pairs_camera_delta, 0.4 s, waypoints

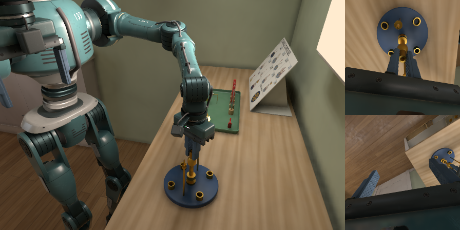R -263 -53 456, 1 85 53, 56 -44 70, 110. L 58 113 687, 1 85 53, -69 -38 61, 15. Base. Camera 598, -1 -85 -53

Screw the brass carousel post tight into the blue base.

R: position x=+0 y=+0 z=+0 | L: position x=+0 y=+7 z=+5 grip=-14 | base forward=+0 left=+0 turn_left=+0.0
